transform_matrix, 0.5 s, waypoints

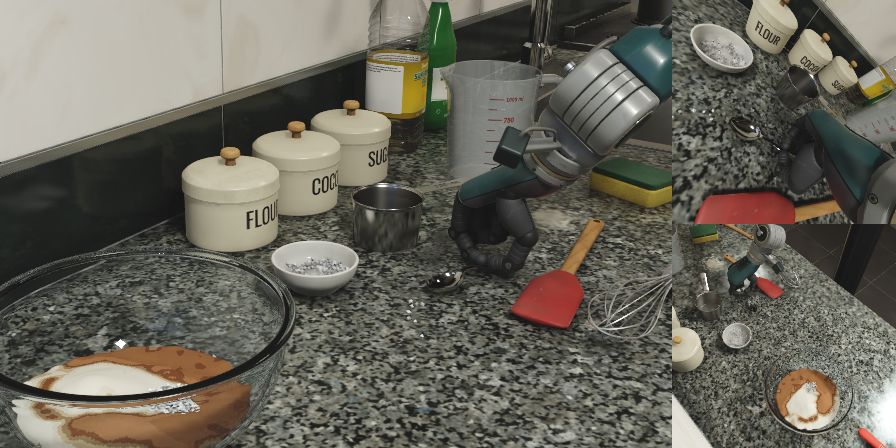R 402 -508 -1, -2 2 -100, 46 -89 -3, 0, tips 17 37 106, 19 54 108, 7 44 65, -10 41 59, -22 41 53. Camera 747 263 391, -21 -90 -38, -98 22 2
matrix: 0.887 0.461 -0.021 0.402 0.462 -0.887 0.023 -0.508 -0.008 -0.030 -1.000 -0.001; gripper: 0.000; thumb: 0.017 0.037 0.106; index: 0.019 0.054 0.108; middle: 0.007 0.044 0.065; ring: -0.010 0.041 0.059; little: -0.022 0.041 0.053

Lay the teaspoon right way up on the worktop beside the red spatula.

matrix: 0.887 0.461 -0.021 0.402 0.462 -0.887 0.023 -0.508 -0.008 -0.031 -0.999 0.015; thumb: 0.018 0.039 0.105; index: 0.020 0.050 0.106; ring: -0.010 0.041 0.058; little: -0.021 0.041 0.053
